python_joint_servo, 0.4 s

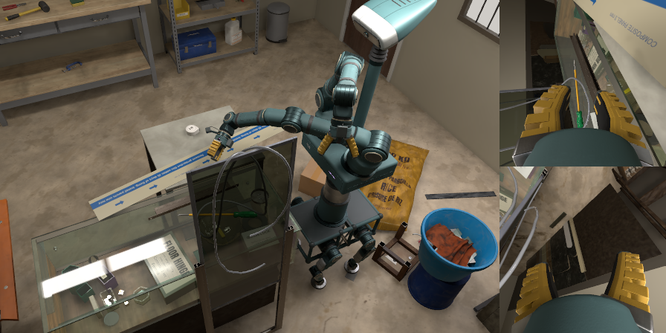R joints -77 47 -36 54 19 71 -8, 404 330 535, 25 43 -87, -83 56 4, 76. L joints -42 91 5 46 92 -78 28, 650 -218 118, 74 51 -44, -37 -25 -90, 36. Torso joints 224. Camera 1094 1051 1498, -30 -61 -74, -90 43 2
right.servo_j([-1.348, 0.816, -0.629, 0.950, 0.327, 1.242, -0.141])
right.gripper.move(0.076)
left.servo_j([-0.741, 1.584, 0.079, 0.797, 1.599, -1.365, 0.489])
left.gripper.move(0.036)
torso.move(0.224)

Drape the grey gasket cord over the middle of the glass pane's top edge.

finish()
